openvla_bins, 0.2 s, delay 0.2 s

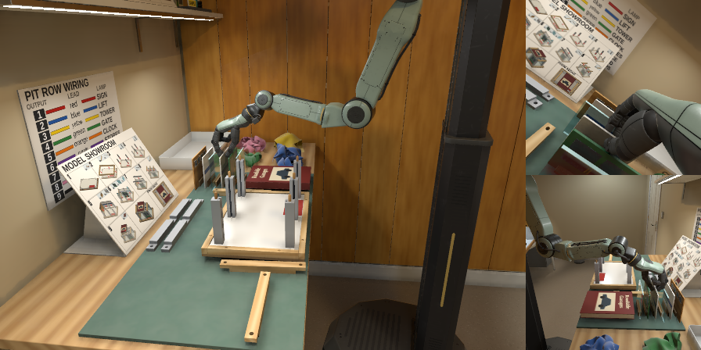R -151 -88 1491, -18 91 38, -97 -22 7, 8, tips 19 43 149, 31 70 150, 8 70 150, -13 48 80. Base. Camera 581, -3 -93 -36

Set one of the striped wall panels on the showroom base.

128 128 128 128 128 128 1 128 133 128 128 124 128 128 125 128 128 128 128 128 128 128
